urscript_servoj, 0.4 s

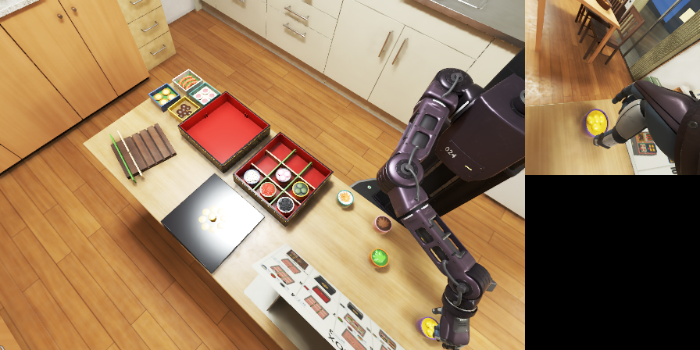R joints 84 -16 -93 70 65 -55 35, 445 296 77, 0 -1 -100, 52 85 0, 43, tips 13 1 105, 13 77 106, 5 36 62, -8 33 55, -18 33 50. Torso joints 598. Base. Camera 824 19 879, -27 -38 -89, -83 56 2
servoj([1.4605, -0.2761, -1.6295, 1.2199, 1.1266, -0.9542, 0.6036])
rq_move(118)
set_thumb([0.013, 0.001, 0.105])
set_index([0.013, 0.077, 0.106])
set_middle([0.005, 0.036, 0.062])
set_ring([-0.008, 0.033, 0.055])
set_little([-0.018, 0.033, 0.050])
set_torso([0.598])
set_base([0.000, 0.000, 0.0000])

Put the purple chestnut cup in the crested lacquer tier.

servoj([1.3745, -0.2643, -1.6133, 1.2185, 1.0494, -0.9515, 0.5911])
rq_move(119)
set_thumb([0.012, 0.001, 0.105])
set_index([0.013, 0.078, 0.106])
set_middle([0.005, 0.037, 0.062])
set_ring([-0.008, 0.034, 0.055])
set_little([-0.017, 0.033, 0.050])
set_torso([0.590])
